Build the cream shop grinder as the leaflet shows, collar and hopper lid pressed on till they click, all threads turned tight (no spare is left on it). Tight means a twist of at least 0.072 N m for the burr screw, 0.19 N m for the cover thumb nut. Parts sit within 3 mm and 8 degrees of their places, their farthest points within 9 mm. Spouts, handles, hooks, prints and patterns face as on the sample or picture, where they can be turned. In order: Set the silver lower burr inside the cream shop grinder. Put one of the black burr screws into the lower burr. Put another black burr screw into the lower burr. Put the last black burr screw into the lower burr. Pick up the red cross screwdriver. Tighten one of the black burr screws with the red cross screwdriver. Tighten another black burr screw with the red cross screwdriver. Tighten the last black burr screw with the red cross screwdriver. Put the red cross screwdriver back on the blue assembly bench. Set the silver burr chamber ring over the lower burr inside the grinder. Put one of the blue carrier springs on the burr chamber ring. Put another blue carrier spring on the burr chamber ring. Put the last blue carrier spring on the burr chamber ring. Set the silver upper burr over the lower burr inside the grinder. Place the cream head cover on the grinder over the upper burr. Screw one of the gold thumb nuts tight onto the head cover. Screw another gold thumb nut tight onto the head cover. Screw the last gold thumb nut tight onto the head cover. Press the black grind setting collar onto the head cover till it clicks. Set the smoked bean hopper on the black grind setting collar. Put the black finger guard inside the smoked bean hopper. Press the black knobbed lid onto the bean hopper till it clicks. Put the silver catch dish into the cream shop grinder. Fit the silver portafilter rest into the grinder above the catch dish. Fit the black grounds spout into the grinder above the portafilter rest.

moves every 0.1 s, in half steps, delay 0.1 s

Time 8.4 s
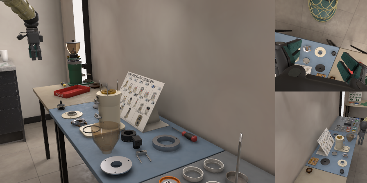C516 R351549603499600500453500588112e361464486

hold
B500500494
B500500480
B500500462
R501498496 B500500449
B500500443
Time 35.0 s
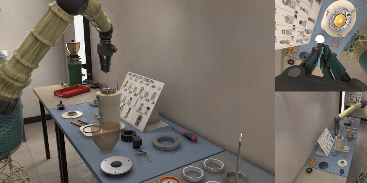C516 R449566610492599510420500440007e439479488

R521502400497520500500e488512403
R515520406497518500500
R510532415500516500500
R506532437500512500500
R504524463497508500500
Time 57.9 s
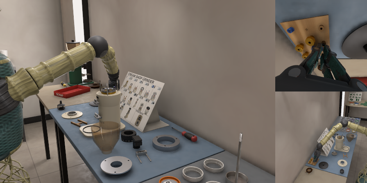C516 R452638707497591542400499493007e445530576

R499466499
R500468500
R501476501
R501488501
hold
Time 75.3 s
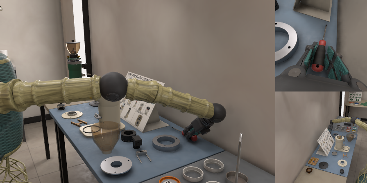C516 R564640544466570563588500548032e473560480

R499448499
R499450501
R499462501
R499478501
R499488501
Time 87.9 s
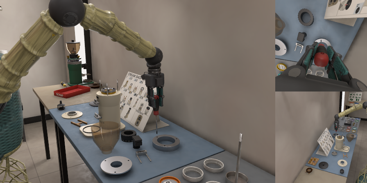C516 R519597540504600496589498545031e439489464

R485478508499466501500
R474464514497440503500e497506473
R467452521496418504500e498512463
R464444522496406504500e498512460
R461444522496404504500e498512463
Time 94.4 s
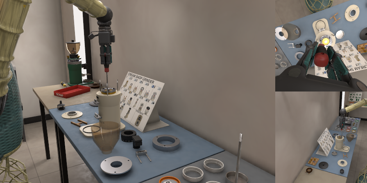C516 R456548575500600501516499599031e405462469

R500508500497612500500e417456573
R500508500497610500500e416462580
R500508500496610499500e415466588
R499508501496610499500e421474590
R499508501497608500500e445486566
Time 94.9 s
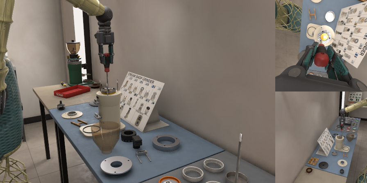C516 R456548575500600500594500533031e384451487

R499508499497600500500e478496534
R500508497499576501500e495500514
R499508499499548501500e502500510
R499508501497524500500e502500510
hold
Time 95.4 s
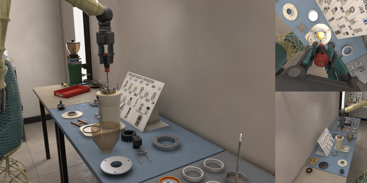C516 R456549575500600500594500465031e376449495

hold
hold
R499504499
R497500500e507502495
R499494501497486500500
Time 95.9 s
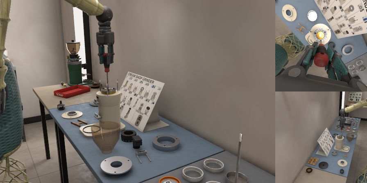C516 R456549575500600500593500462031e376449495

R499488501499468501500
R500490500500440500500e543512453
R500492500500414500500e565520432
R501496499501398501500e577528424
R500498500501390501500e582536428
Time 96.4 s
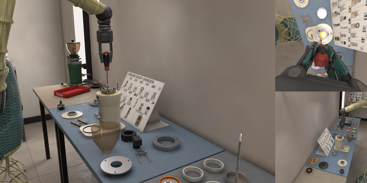C516 R456546575500600499599500516031e385452485

R499498501500388500500e583542432
R499496501499390501500
R500496500500390503500e578550447
R499498501501388501500e578556450
R500498500500386500500e574556457
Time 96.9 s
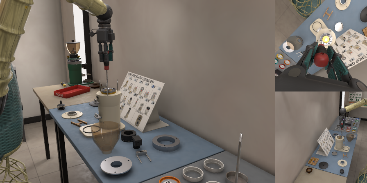C516 R456546575500600500533500595031e407463468

R500498500500388500500
R499498501500390500500e564554471
R499498501500390500500
R500498500499388501500e557554482
R499498501499388501500
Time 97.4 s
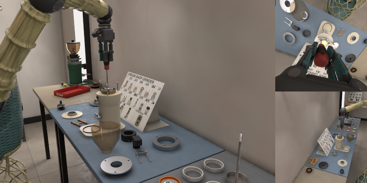C516 R456545575500600501432499573031e425478458

R499498501501390501500e548550489
R499498501501392501500
R500498500500394500500e541546497
R499498501500392500500
R499498501500392500500e537544501
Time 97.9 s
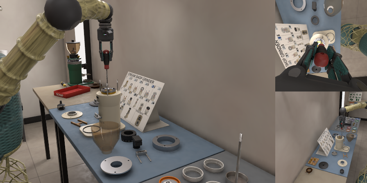C516 R456544575498600501403499477031e438492456

R500498500500394500500
R500500500500396500500e531538504
R499498501500396500500
R499498501500416500500e522530506
R497498500500442500500
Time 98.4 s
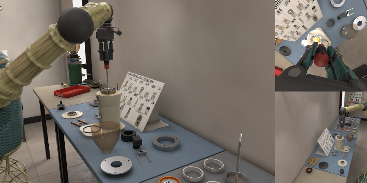C516 R456544575498600500459499409031e447502456

R497498500500468500500
hold
R499500501
hold
hold
hold
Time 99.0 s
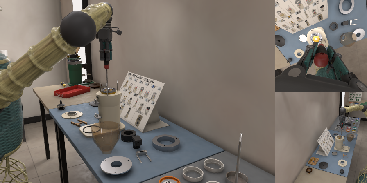C516 R456544575498600499486499401031e449505457

R500504500
R500512500
R500520500499500501500
R500522500
R501518501500508500500
R499510501500518500500e503504497
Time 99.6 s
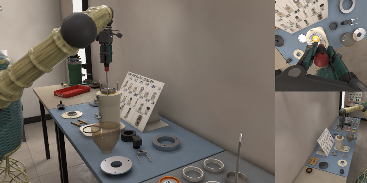C516 R456548575498600499486498401031e450506456

R499506501500532500500
R499504501500548500500
R497504500499568501500
R497504500499586501500e480474498
R500502500499598501500
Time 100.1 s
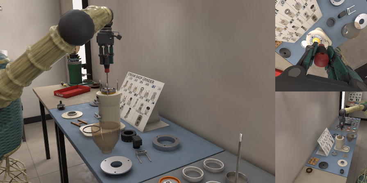C516 R456549575498600500456499410031e447503455

R500502500499606501500e472462499
R499502501500610500500
R497502500500608500500e465456503
R499502501499610501500
R499502501499610501500e459454509
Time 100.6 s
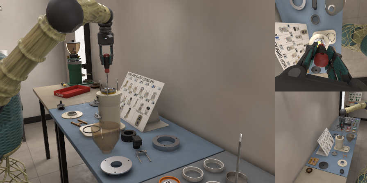C516 R456549575499600502400499497031e439493455

R499502501499608501500
R499502501500608500500e455452513
R499502501500610500500
R499502501500608500500e447448522
R497502503500610500500
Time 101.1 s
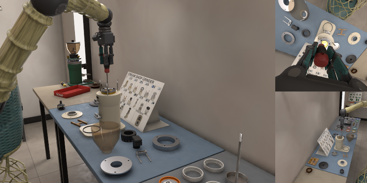C516 R456549575500600501448499586031e426479458

R499502501500610500500e441446533
R500502503500608500500
R501502501500610500500e433448544
R500502503499610499500
R499502501499610499500e423452557
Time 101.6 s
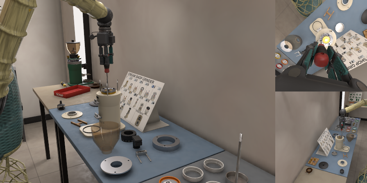C516 R456549575500600500549500587031e409464467

R499502501499608499500e424456560
R500502500499608499500e421460569
R500502500496606499500e423466573
R499502501496598499500
R497500500497574497500
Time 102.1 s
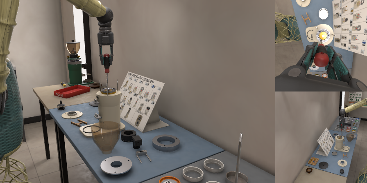C516 R456549575499600500599501511031e389453484

R497500500497548497500e464488540
R500500500497524500500
hold
hold
hold
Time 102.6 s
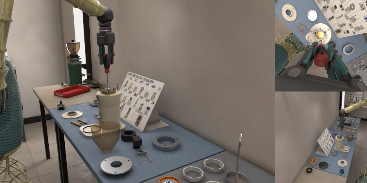C516 R456549575499600499592501461031e380450492

R499498499
R499494499499498499500
R499488499499486499500
R500486500499470499500
R501490501500442500500
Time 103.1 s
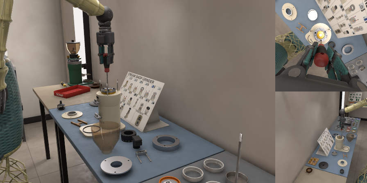C516 R456548575500600498594500466031e380450491

R501494501500414503500e563522436
R501496499500400503500e579532425
R500498500501394501500e582538428
R499498501500392500500e579542434
R499498501500392500500
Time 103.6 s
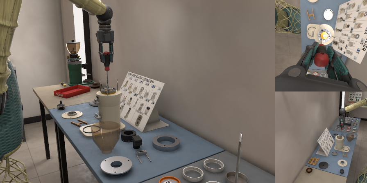C516 R456547575500600499590500544031e397457476

R500498500500390500500e575550447
R499498499501390501500
R500498500500392503500e569554460
R499498501500392500500
R499498501500392500500e562554473
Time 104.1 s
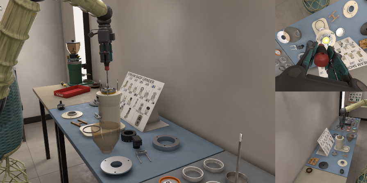C516 R456546575501600500516500599031e417470462

R497498500500392500500
R500500500500392500500e554554482
R499498501499390501500
R500498503499390501500e548550492
R500498503500390500500
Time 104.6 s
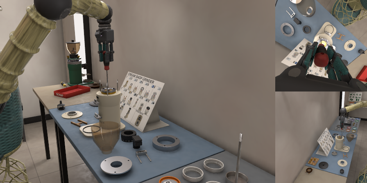C516 R456546575500600501422499563031e432485456

R500498500500390500500e542548495
R499498499500390500500
R499500501500390500500e537544501
R499498501500390500500
R499498501499394501500e531540504
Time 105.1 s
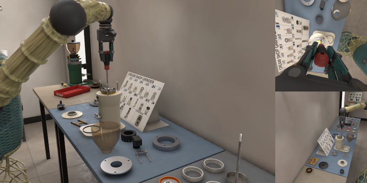C516 R456545575498600501412499453031e443497455

R499498501499394501500
R500500500500396500500e527538506
R499498501500396500500
R499498501500396500500e524534509
R499498501500396500500
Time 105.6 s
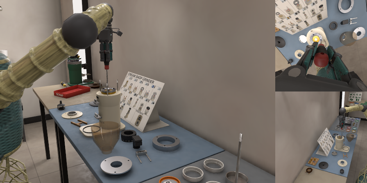C516 R456545575498600499483499401031e451508457

R499498501499394501500e523534510
R499498501499394501500
R499498501500398500500e520532510
R499498501500398500500
R500498500500414500500
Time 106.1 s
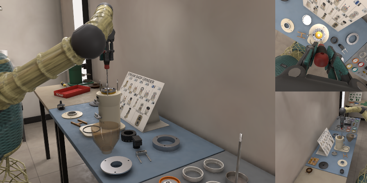C516 R456544575499600498574499433031e457517460

R500498500500442500500e510520507
R497498500500468500500
R499500501
hold
R499500501500500500500
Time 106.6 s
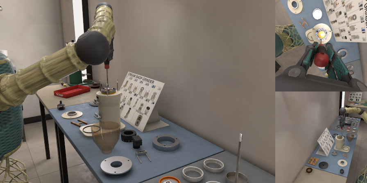C516 R456544575500600498599500485031e459521461

hold
R499502499
R499508499
R499516501
R499522501
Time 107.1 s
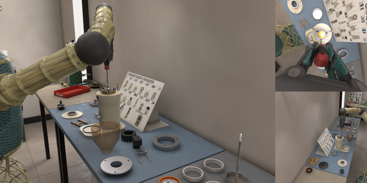C516 R456545575500600498599500485031e459521460

R499520501500504500500
R499514501500512500500
R499506501500526500500
R500504500500538500500e497494497
R500502500500556500500
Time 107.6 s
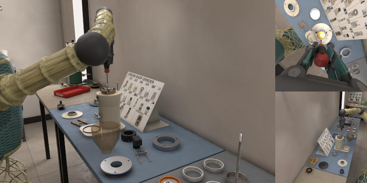C516 R456549575500600498596500471031e459522460

R500502500500576500500
R499502499499590499500e486476495
R497502500497600500500
R500502500499604501500
R500502500499602501500e481470494
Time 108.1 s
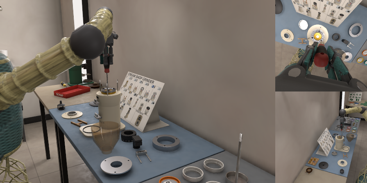C516 R456549575499600499545500411031e456516458

R500502500499602501500
R500502500499604501500e480468495
R499502501497604500500
R499502501497606500500e476464497
R497502500497606500500
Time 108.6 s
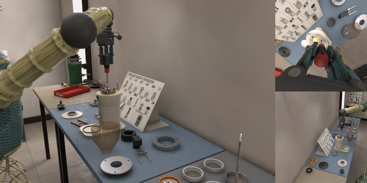C516 R456549575498600500449499414031e450506456

R499502499499608501500e473462497
R499502499499608501500
R499502501499608501500e469460501
R499502501499608501500
R499502501499608501500e464456507
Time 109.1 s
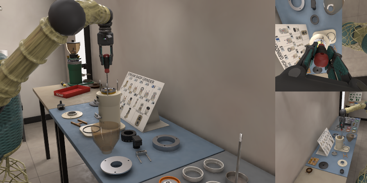C516 R456549575499600502400499490031e442496454

R497502500499608501500
R497502500499608501500e460452512
R497502503499608501500
R499502501499608501500e453450519
R499502501500608500500
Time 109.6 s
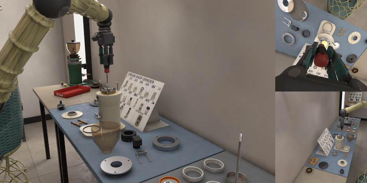C516 R456549575500600501441499581031e430482457

R499502501500608500500e445450525
R500502503500610500500
R500502503499608499500e438446538
R500502503499608499500
R500502500499608499500e430448547
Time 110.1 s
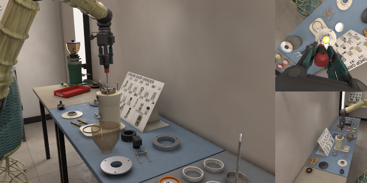C516 R455550575500600500550500587031e414468464

R500502500499610499500
R500502500499610499500e422454562
R499502501497606500500
R499502501497602500500e425464570
R497502500496590499500e435472563
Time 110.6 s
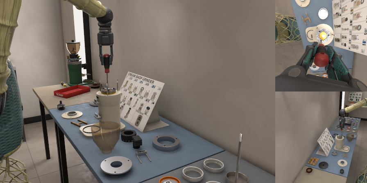C516 R456550575499600500599501510031e394455479

R497502500496564499500
R500502500497538500500
R500502500499518499500
R499502499499504499500
hold
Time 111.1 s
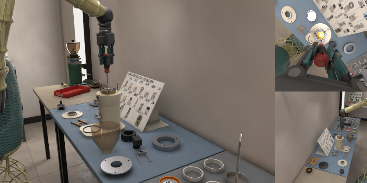C516 R456550575499600499590501457031e383451490

hold
R500498500
R500494500497496500500
R499488501497486500500
R499486501499470499500e520506478
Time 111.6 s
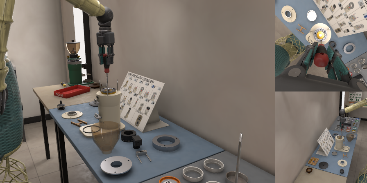C516 R456549575499600499591500459031e383451489

R499488501500442500500e543514453
R501494499500416500500e561524439
R501498499501400501500
R500498500500394503500e578540435
R499496501500390500500e581546438
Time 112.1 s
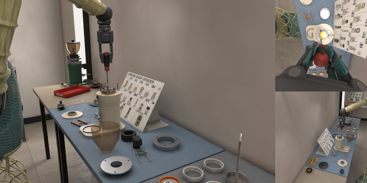C516 R456547575500600499596500529030e394455477

R500498500500390500500
R500498500500392500500e573552453
R499498501500392500500
R500498500500392503500e568554464
R499498501499390501500e568558470
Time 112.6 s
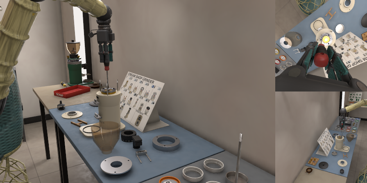C516 R456546575501600500522500598030e415469463

R499500501500390500500
R499500501500390500500e554552479
R499498501500390500500
R500498500499390501500e550552489
R500498500499390501500
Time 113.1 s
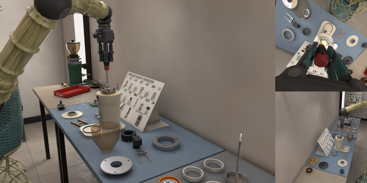C516 R456546575500600501425499566030e431483456

R500498500500390500500e542548495
R499498501500390500500
R499498501500392500500e537544501
R499498501499394501500
R500500500499394501500e533542506
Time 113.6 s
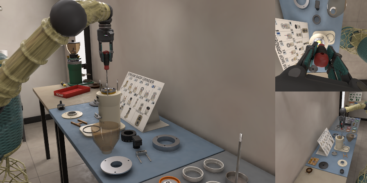C516 R456545575499600501405499467030e442497455

R499498501500396500500
R499498501501396501500e530538506
R499498501500394500500
R500500500500394500500e524536509
R499498501500396500500
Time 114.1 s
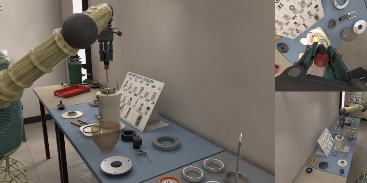C516 R456545575498600499478499403030e450507457

R499498501500396500500e523534510
R499498501500396500500
R499498501499396501500e522534512
R499498501499396501500
R499498501500398500500e517530510
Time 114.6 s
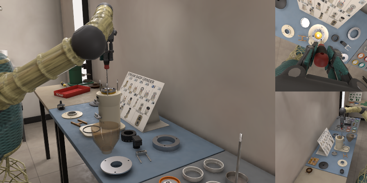C516 R456544575498600498570500429030e457516459

R497498500500414500500
R500498500500438500500
R500498500500466500500
R499500501500486500500
hold
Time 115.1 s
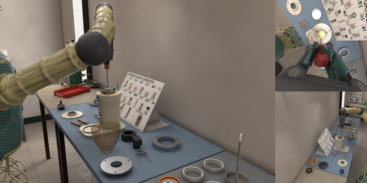C516 R456544575500600498598500481030e460522461

hold
R499504501e504508501
R499512501
R500520500
R500522500
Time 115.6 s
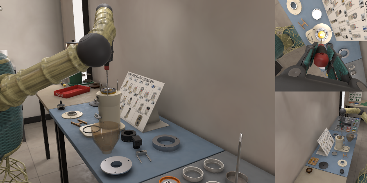C516 R456546575499600498598500481030e460523461

R500516500500506500500
R500512500500516500500
R499506501500530500500
R500504500499542499500e496492499
R500502500497560500500
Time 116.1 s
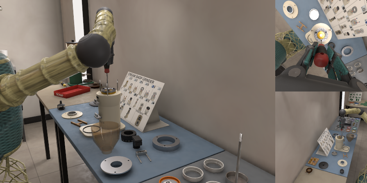C516 R456550575499600498594500465031e460523460

R500502500499578501500
R499502499500592500500e485476492
R499502499499600499500
R500502500499604501500e483470492
R499502501499602501500
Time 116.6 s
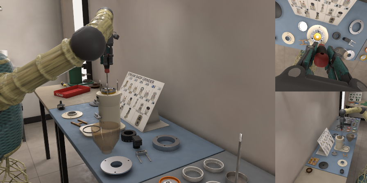C516 R456550575498600499537500407030e456517458

R499502501499604501500e481468494
R499502501499608501500
R500502500499606501500e477466493
R499502499499606501500
R497502500497608500500e476464497
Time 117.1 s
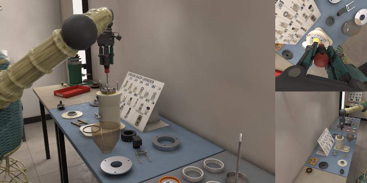C516 R456550575497600501441499419030e451508455

R497502500497610500500
R499502501499608501500e472462501
R499502501499608501500
R499502501499606501500e468458506
R499502501499608501500
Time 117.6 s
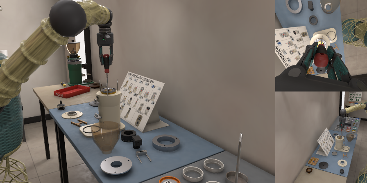C516 R456550575500600502401500511030e442497454

R499502501500608503500e464456507
R497502500500608503500
R499502501500608503500e458452513
R497502503499608501500
R497502503500606500500e453450522
